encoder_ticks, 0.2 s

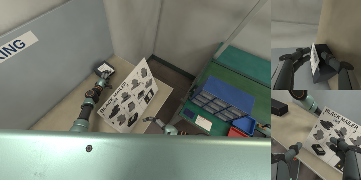R joints -53 4 138 65 -70 -21, 205 -46 1019, 26 85 -46, 92 -6 39, 75, tips 0 -46 145, 12 45 146, -12 46 147. L joints 2 5 68 102 -16 -103, 616 219 879, 93 -24 -29, -28 7 -96, 28, tips 0 23 145, 12 -22 146, -12 -22 146. Torso joints 851. Base. Head 2 62. Camera 116 2 1593, 47 1 -88, 3 -100 0
1443,2092,3621,2786,1248,1805,75,0,-46,145,12,45,146,-12,46,147,2070,2101,2826,3213,1868,881,28,0,23,145,12,-22,146,-12,-22,146,851,0,0,2048,2069,2754

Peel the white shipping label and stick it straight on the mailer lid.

1443,2092,3621,2787,1248,1805,75,0,-47,145,12,46,146,-12,46,146,2108,2094,2779,3234,1867,851,28,0,23,145,12,-22,147,-12,-22,146,851,0,0,2048,2069,2754
